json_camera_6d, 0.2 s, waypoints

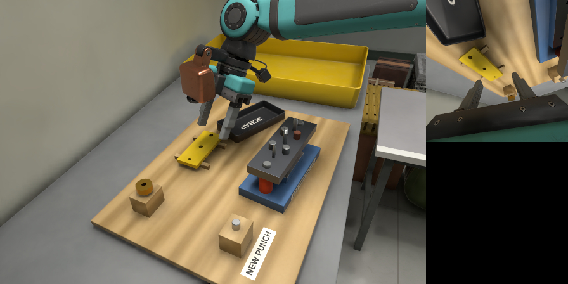R 1 -33 671, -29 90 32, 63 43 -65, 64. Camera 480, -6 -80 -60
{"arm": {"position": [0.001, -0.033, 0.671], "rotation": [0.720, -0.009, 0.694, 0.629, 0.432, -0.647], "gripper": 0.064}}

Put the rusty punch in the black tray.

{"arm": {"position": [0.022, -0.042, 0.651], "rotation": [0.851, 0.014, 0.525, 0.442, 0.520, -0.731], "gripper": 0.064}}
